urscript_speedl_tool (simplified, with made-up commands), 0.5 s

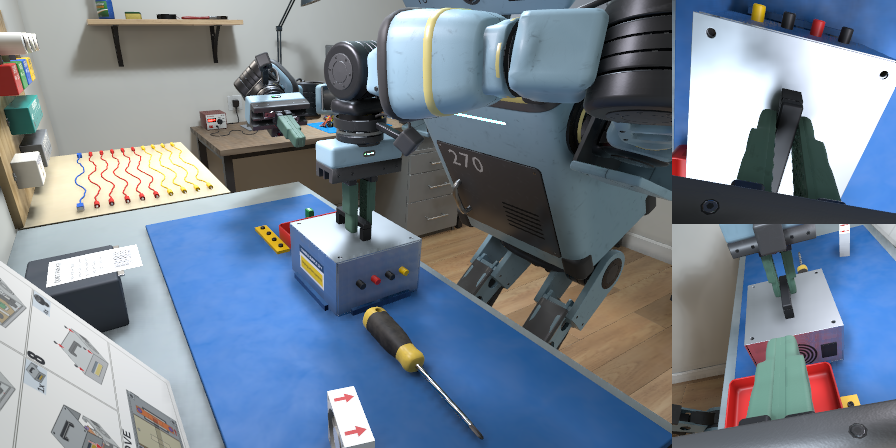R -69 167 752, 45 37 -81, -87 0 -49, 0. L 30 249 574, 0 100 0, -87 0 -49, 13. Base. Camera 365, 0 40 92, 100 1 0

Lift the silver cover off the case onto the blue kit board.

right: speedl(in_tool([0.000, 0.000, 0.000, 0.00, 0.00, 0.00]), a=5)
right: rq_move(255)
left: speedl(in_tool([0.000, 0.000, -0.018, 0.00, 0.00, 0.00]), a=5)
left: rq_move(255)
set_base([0.000, 0.000, 0.000])
